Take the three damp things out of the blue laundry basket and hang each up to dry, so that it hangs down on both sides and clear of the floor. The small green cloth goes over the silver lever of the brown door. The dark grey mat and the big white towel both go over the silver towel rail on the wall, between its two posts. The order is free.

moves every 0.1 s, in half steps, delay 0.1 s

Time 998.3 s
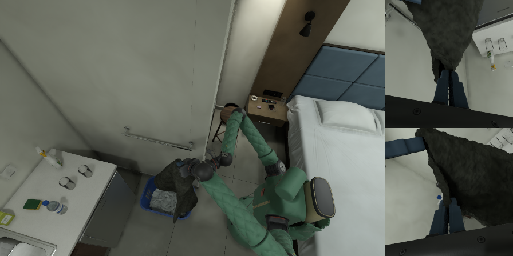C554 R507754353409511461478568570004e606775487 L488732360446567551422482440004e604728243

R506492503496500496500 L504500496501508504500e467520487
R508488506493500490500 L505506490501516510500e448538461
R510484507494498484500 L505512482502524514500e436556440
R510482507492498480500 L508512479504528516500e432566432
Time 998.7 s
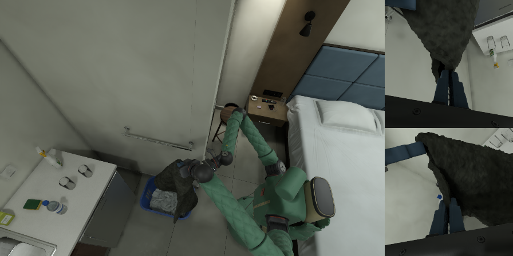C554 R508752354409514460481571568004e607774487 L489734359447565555418478446004e598734235

R511480509490498477500 L506514478504530519500e436568437
R512480510488500478500 L506516480504532519500e444564446
R511478512488500478500 L510516485504532519500
R510478510491498478500 L512516486502532517500
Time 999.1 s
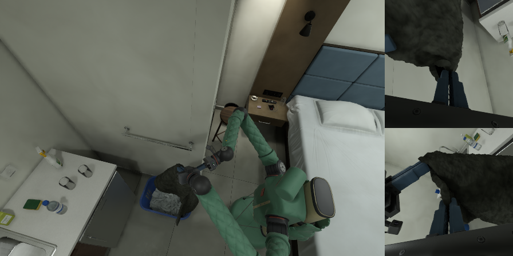C554 R510749355413525458492578562004e608773487 L489738354453558567412469465004e589746221

R508478512491500478500 L513518485502532517500
R507482510492502477500 L510518485504530519500
R505482506495502477500e492490486 L512520486506528521500
R507480507495504477500 L513520488508526523500
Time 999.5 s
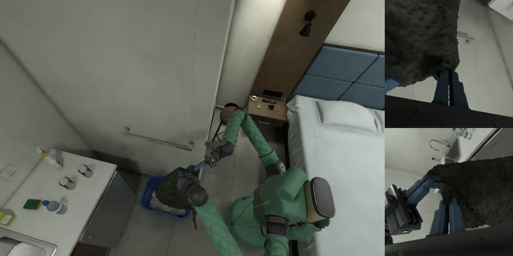C554 R510746357419537455506581558004e608771485 L491743351461551577411458483004e582759211

R507478507495504477500 L516522488506528524500
R507478507494504479500 L515524489506528524500
R507476510494504479500 L513526491506526524500
R508476512495504480500 L513526491506524524500
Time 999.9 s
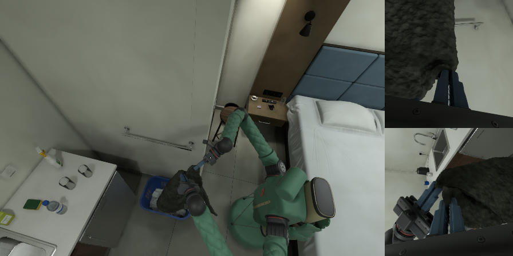C554 R511743357426549455521581554005e606769481 L494748348470541586417444497004e577772203

R508476509498504483500 L512520492505522520500
R510476510496504487500 L509518492504518516500
R510478510497504494500 L505514493501510510500
hold
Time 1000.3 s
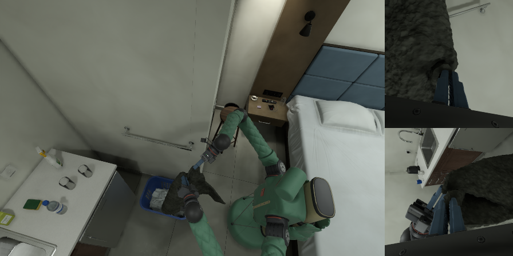C554 R510741357433558454532579552005e604767478 L496752347478533592425434505004e573781199

hold
hold
hold
hold
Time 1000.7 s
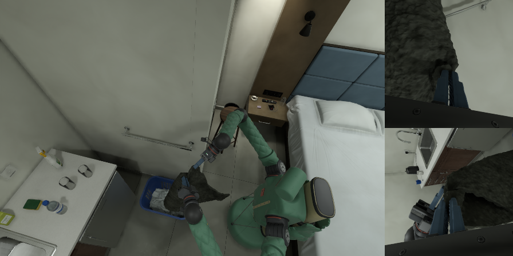C554 R511741357433558454533579552005e604767478 L496752347478533592425434506004e573782199

hold
hold
hold
hold
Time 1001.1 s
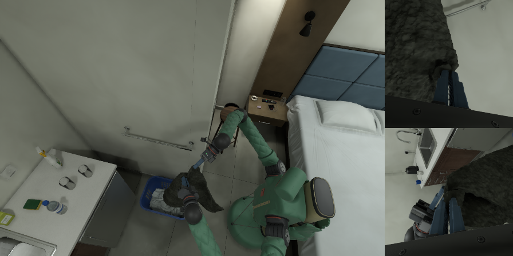C554 R510741357433558455533579553005e604767478 L496752347478533592425434506004e573782199

hold
hold
hold
hold
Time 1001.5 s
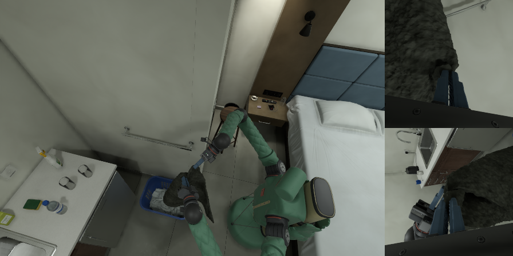C554 R511741357433558455533579553005e604767478 L496752347478533592425434506004e573782199

hold
hold
hold
hold
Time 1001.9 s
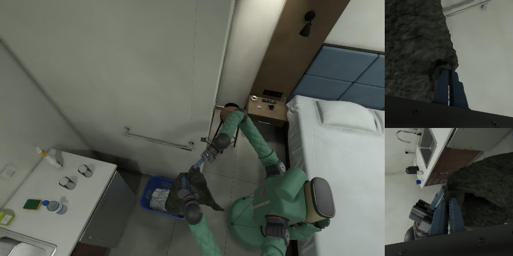C554 R511741357433558455533579552005e604767478 L496752347478533592425434506004e573782199

hold
hold
hold
hold
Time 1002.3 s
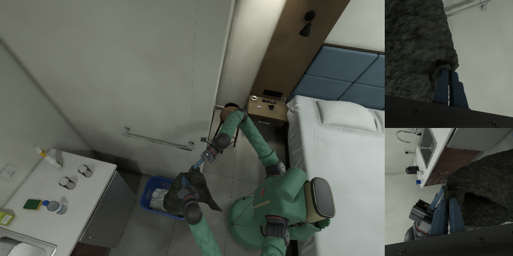C554 R511741357433558455533579553005e604767478 L496752347478533592425434506004e573782199

hold
hold
hold
hold
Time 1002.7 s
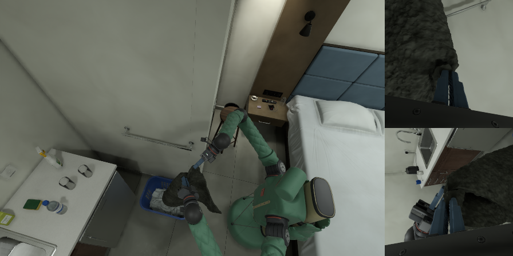C554 R511741357433558455533579552005e604767478 L496752347478533592425434506004e573782199

hold
hold
hold
hold
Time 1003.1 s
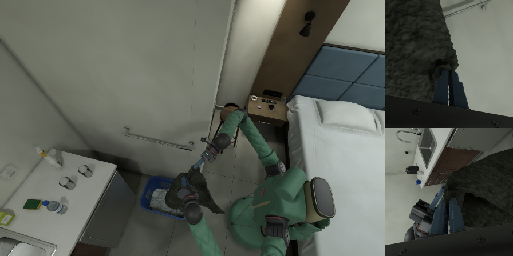C554 R511741357433558454533579552005e604767478 L496752347478533592425434506004e573782199

hold
hold
hold
hold
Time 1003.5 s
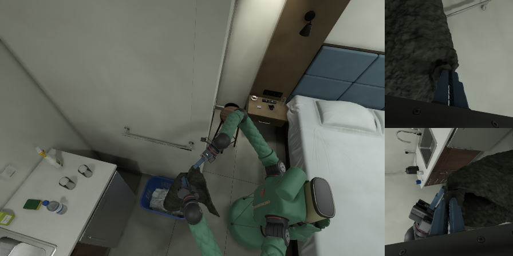C554 R511741357433558455533579552005e604767478 L496752347478533592425434506004e573782199

hold
hold
hold
hold
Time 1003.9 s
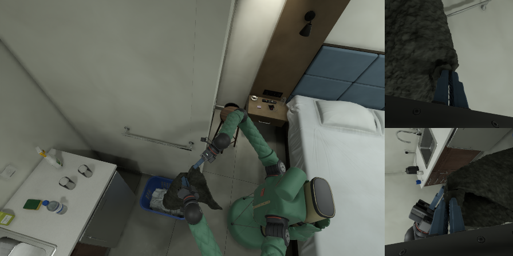C554 R511741357433558455533579552005e604767478 L496752347478533592425434506004e573782199

hold
hold
hold
hold
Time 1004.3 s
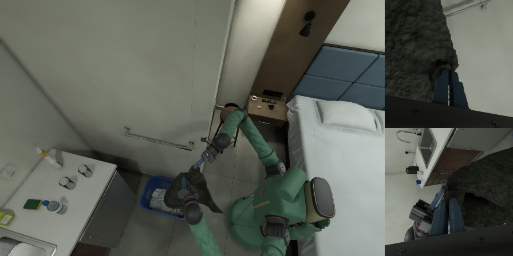C554 R511741357433558455533579552005e604767478 L496752347478533592425434506004e573782199

hold
hold
hold
hold
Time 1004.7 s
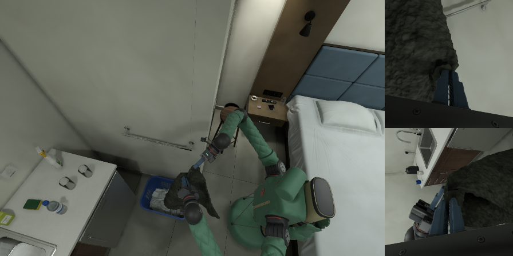C554 R511741357433558455533579552005e604767478 L496752347478533592425434506004e573782199

hold
hold
hold
hold
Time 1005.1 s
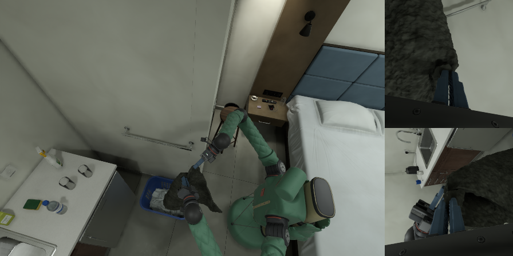C554 R511741357433558455533579552005e604767478 L496752347478533592425434506004e573782199

hold
hold
hold
hold
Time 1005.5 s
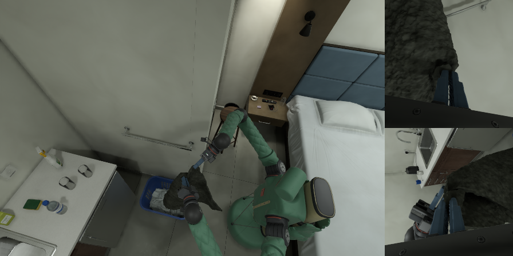C554 R511741357433558455533579552005e604767478 L496752347478533592425434506004e573782199

hold
hold
hold
hold
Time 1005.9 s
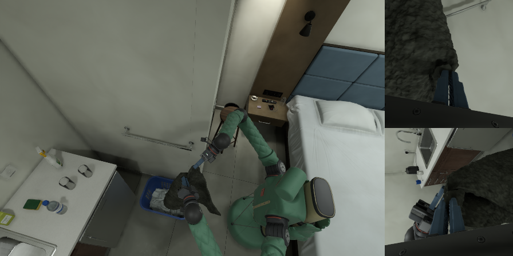C554 R511741357433558455533579552005e604767478 L496752347478533592425434506004e573782199

hold
hold
hold
hold
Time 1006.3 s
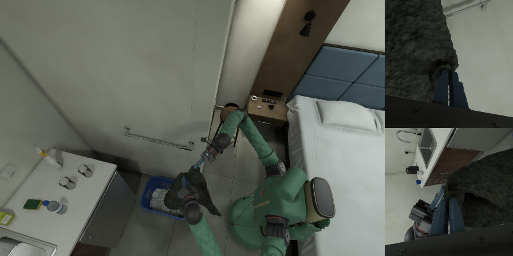C554 R511741357433558455533579552005e604767478 L496752347478533592425434506004e573782199

hold
L504494502501500501500
hold
hold
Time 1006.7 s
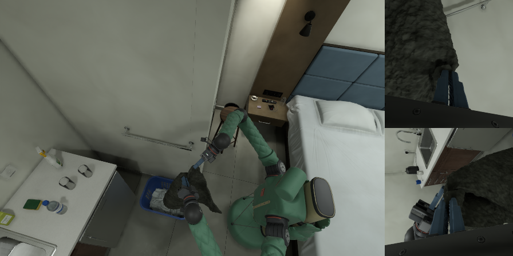C554 R511740357433558455533579552005e605767478 L496751347478531592425434505004e573782199

hold
hold
L500504500497500500540
hold
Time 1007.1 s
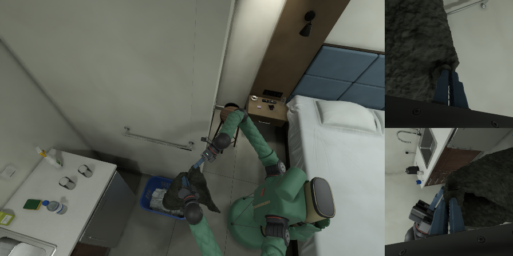C554 R511740357433558455533579552005e605767478 L496751347478531592425434505004e573782199

hold
hold
hold
hold
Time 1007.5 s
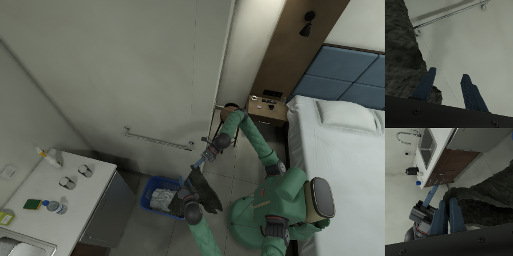C554 R511740358432558455533579552005e605767478 L496752346478532592425434506044e573782198

hold
hold
hold
hold
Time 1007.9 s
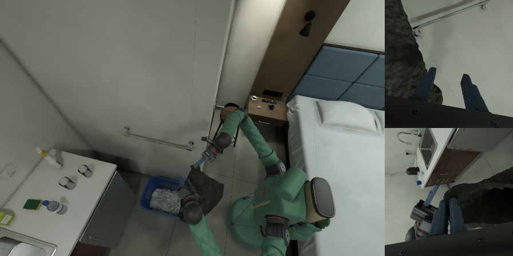C554 R511740358432558455533579552005e605767478 L496752347478532592425434506044e573782199

hold
L504496504499500501500
L507496507496498501500
hold
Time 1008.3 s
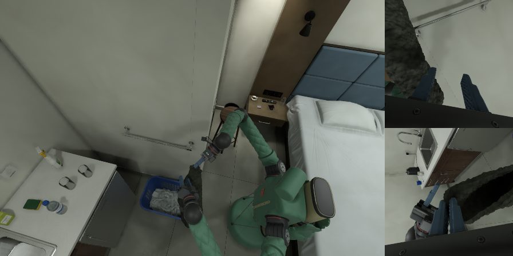C554 R511740358432558455533579552005e605767478 L496752347478533592426433506044e573781199

hold
hold
hold
hold
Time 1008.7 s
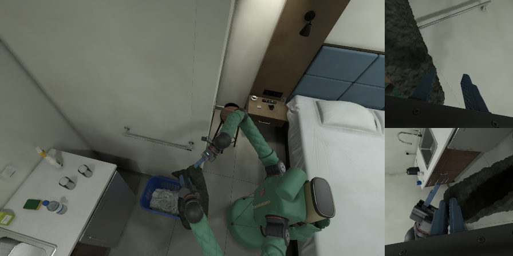C554 R511740358432558455533579552005e605767478 L496752347477534591426433506044e573780199

hold
hold
hold
hold
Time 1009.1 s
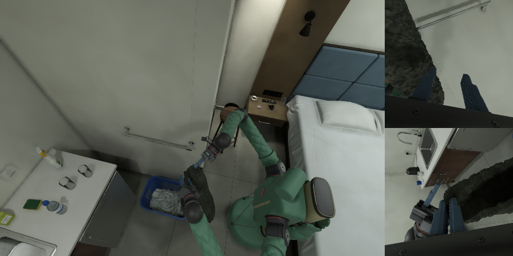C554 R511740358432558455533579552005e605767478 L496752347477534591426434506044e573780199

hold
R504494502500500500500 L505494485500502508500
R504494502499502499500 L508490465498502518500
R504494502499504496500 L515482445499502528500
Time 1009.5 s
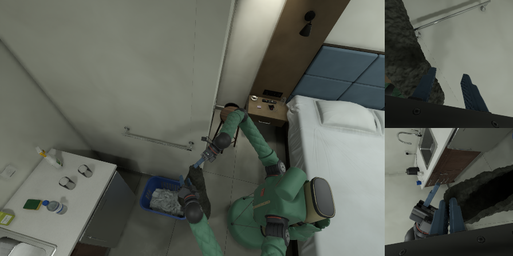C554 R511740358432559455533578553005e605766478 L496752345477533591428431507044e574782197

R506492500500504494500 L521476440497502535500
R506492503500504494500 L525480447497502538500
R504492504499504496500 L525490466496504537500
R503494506499504496500 L523496481494504535500
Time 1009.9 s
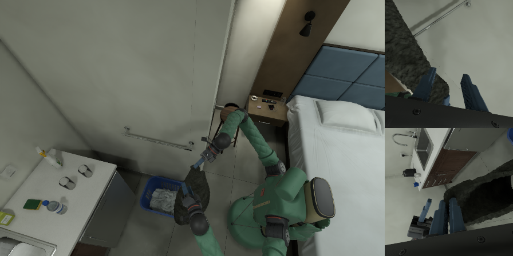C554 R511740358434562458538576552005e605765476 L500748333470528591449415509044e579789188

R504494504500504494500 L520498489492502535500
R506494503500504494500 L522500491493500537500
R506492500500504494500 L523500492493502537500
R504492502499504493500 L523502492493502537500e508518485
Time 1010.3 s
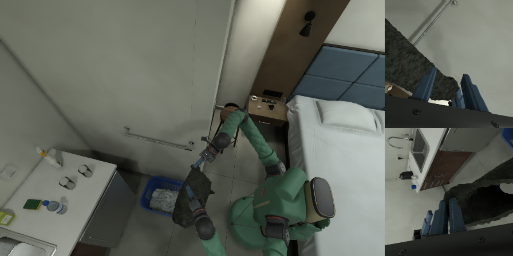C554 R511740358435565460543574551005e605764474 L504749330465524590473405514044e582793184

R503494503499504493500 L524504494493502537500e510516485
R504494504500504494500 L526504495494502535500
R506494503500504494500 L524506497493502537500
R504494502500504494500 L524506497493502537500
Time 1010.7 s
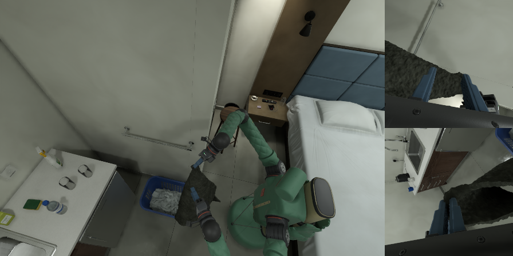C554 R511740358438568462548572550005e604762472 L509750328460518590500402519044e585797180

R503494503500504494500 L526504495493502537500
R504492504500504494500 L526504495494500535500
R506490503499504493500 L527504497493502534500
R507490502499504493500 L527502500492502535500
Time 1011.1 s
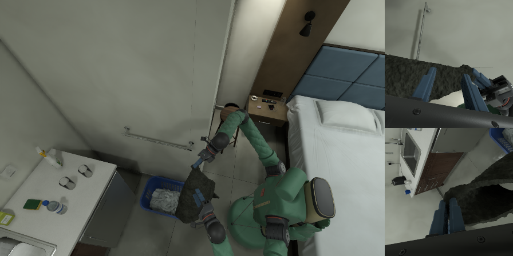C554 R511740358440572464553569550005e604761470 L513752327457511590526406524044e588801176

R506492503500504494500 L524502499493502537500
R504494502500504494500 L524498502493500537500
R504494502499504493500 L520496504492500535500e503508494
R506492503499504493500 L517496506489498535500e501500499
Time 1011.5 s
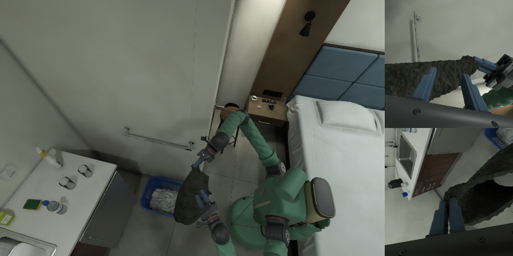C554 R511739358443575466558566548005e603760468 L518753326456504589550418529044e589804174

R504492504500504494500 L514496506486496535500
R506492503500504494500 L512496508485496533500
R506494503499504493500 L512494508485496533500
R504494502499504493500 L511494509487496533500
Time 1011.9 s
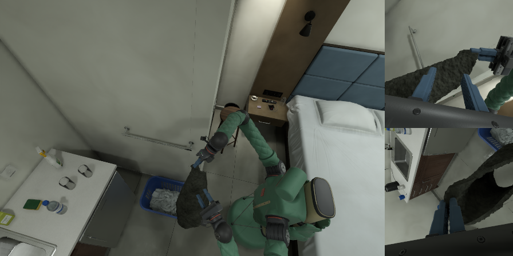C554 R511739358446578468562563547005e603759466 L520752327453502588568436537044e590804174

R504494502500504494500 L511494509486496535500
R504492502500504494500 L511494509486496535500
R506492503499504493500 L514492509487496533500e500494503
R506492503499504493500 L512492510487496533500
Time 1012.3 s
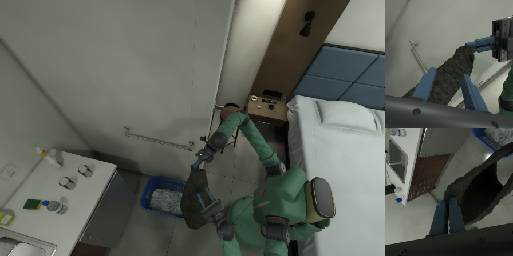C554 R511739358449580470566559546005e602758464 L521752329450498587580460545044e590803174

R506492503502504493500 L512490510486496535500
R504492502502506493500 L512492510486496535500
R504494502499506493500 L511492509486496532500
Re494498484 L511494509488496528500
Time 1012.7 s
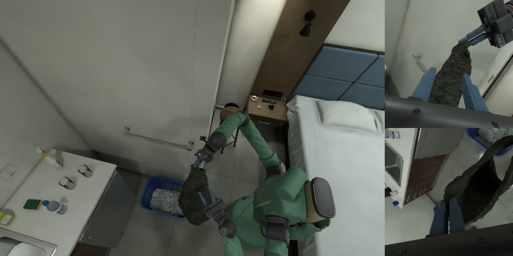C554 R511739358452583472571555544004e602756462 L523751330449494586585486550044e590802174

R506492503499502496500 L511494509491498522500
R506492503 L508494506495500513500
hold
hold
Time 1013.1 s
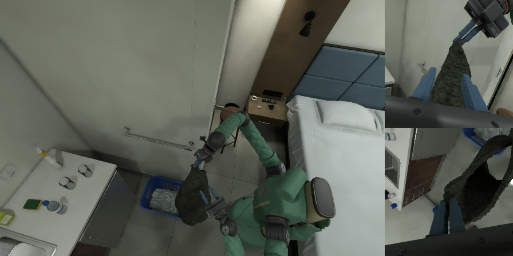C554 R511739358454584472572554543004e602756461 L524750331449492585586500552044e590802175

hold
hold
hold
R506492503
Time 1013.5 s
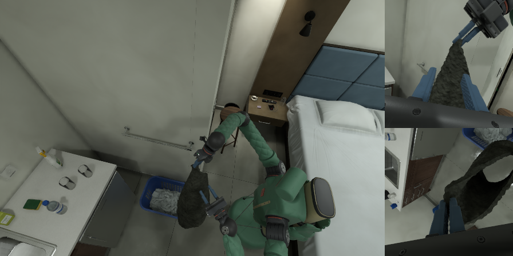C554 R511739358454584472572554543004e602756461 L524750331449492585586499551044e590802175

R507492505
hold
hold
hold
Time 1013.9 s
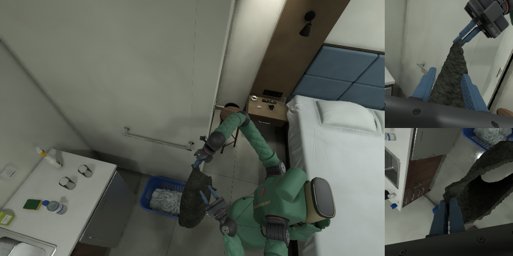C554 R511739358454584472572554543005e602756461 L524750331449492585586499551044e590802175

hold
hold
hold
hold
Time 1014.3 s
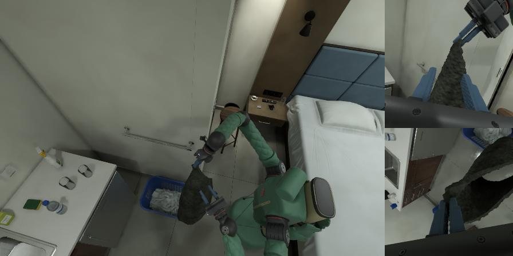C554 R511739358454584472572554543005e602756461 L524750331449492585586499551044e590802175

hold
hold
hold
hold
